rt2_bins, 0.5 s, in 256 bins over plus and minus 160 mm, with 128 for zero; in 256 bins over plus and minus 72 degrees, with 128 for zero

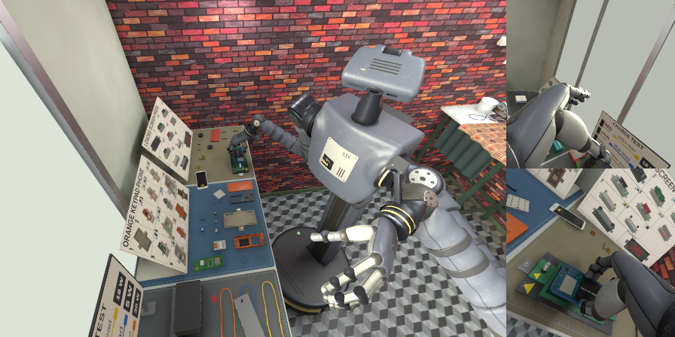R 189 -537 904, 3 -1 -100, 90 -44 3, 42, tips 14 20 124, 23 75 125, 7 78 125, -10 43 57, -22 41 52. L 483 245 1409, 80 -46 -38, -58 -73 -35, 96, tips 15 12 123, 21 -106 124, 4 -106 125, -13 -107 122, -28 -104 102. Base. Camera 678 314 1805, -40 -57 -72, -83 56 1

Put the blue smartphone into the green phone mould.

0 127 128 118 128 128 127 182 128 128 128 128 128 128 128 128 128 128 128 128 128 128 128 128 128 128 128 128 128 0 128 128 128 128 128 128 128 128 128 128 128 128 128 128 128 128 128 128
